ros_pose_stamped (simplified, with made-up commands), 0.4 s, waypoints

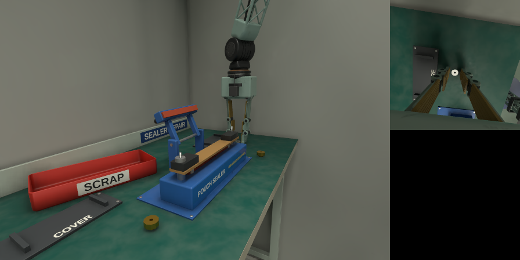R 699 -379 27, 0 1 -100, -100 0 0, 36. Camera 404 424 257, 52 -82 -23, -85 -53 -3
pose: {position: {x: 0.6990, y: -0.3791, z: 0.0274}, orientation: {x: -0.707, y: 0.708, z: 0.004, w: 0.000}}
gripper: {position: 0.0364}

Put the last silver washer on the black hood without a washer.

pose: {position: {x: 0.6994, y: -0.3793, z: 0.0264}, orientation: {x: -0.706, y: 0.708, z: -0.001, w: 0.000}}
gripper: {position: 0.0004}
